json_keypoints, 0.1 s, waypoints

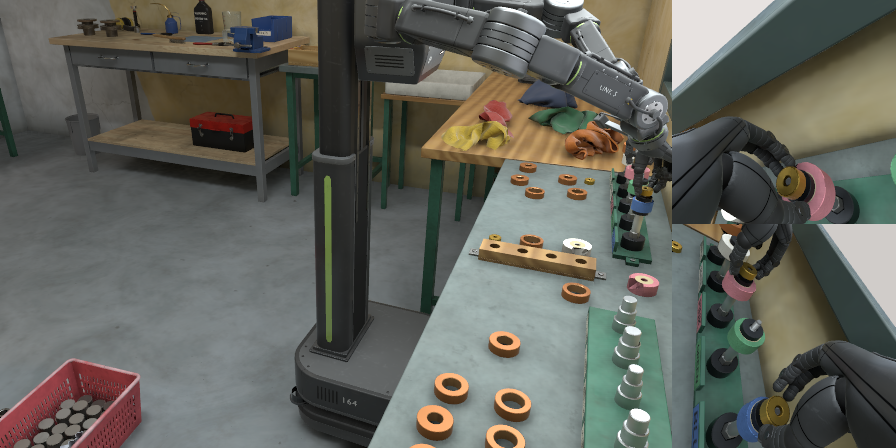R 610 -153 143, -1 -2 -100, 68 74 -2, 31, tips 13 18 104, 20 61 105, 6 61 105, -9 35 54, -18 33 49. L 609 45 140, -1 -1 -100, -87 -48 1, 32, tips 12 -17 105, 20 -62 106, 5 -62 105, -8 -34 55, -18 -32 50. Base. Camera 442 -1352 563, -35 83 -43, 92 39 0
{"right": {"points": [610.6, -150.2, 263.0, 592.8, -171.3, 143.5, 627.0, -134.1, 142.5], "thumb": [12.6, 17.8, 104.3], "index": [20.1, 61.1, 105.1], "middle": [5.5, 60.8, 104.8], "ring": [-8.6, 35.2, 53.6], "little": [-18.3, 33.1, 49.0]}, "left": {"points": [609.5, 46.5, 260.1, 585.9, 32.5, 140.5, 631.2, 57.6, 139.8], "thumb": [12.5, -17.2, 104.9], "index": [20.0, -61.7, 106.0], "middle": [5.3, -61.5, 105.4], "ring": [-8.1, -34.5, 55.2], "little": [-18.3, -32.4, 49.8]}, "base": [0.0, 0.0, 0.000]}

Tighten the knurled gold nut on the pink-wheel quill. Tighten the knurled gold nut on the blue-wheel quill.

{"right": {"points": [609.1, -154.2, 263.0, 607.3, -179.6, 143.1, 611.1, -129.9, 142.9], "thumb": [12.7, 17.6, 104.3], "index": [19.7, 60.8, 105.1], "ring": [-8.6, 35.1, 54.1], "little": [-17.3, 33.1, 50.0]}, "left": {"points": [609.5, 44.4, 258.0, 594.4, 22.8, 138.1, 622.6, 66.3, 137.9], "thumb": [12.5, -17.6, 104.9], "index": [20.0, -61.8, 105.9], "middle": [5.2, -61.3, 105.4], "ring": [-8.1, -33.6, 55.7], "little": [-18.0, -32.4, 49.3]}, "base": [0.1, 0.2, 0.000]}
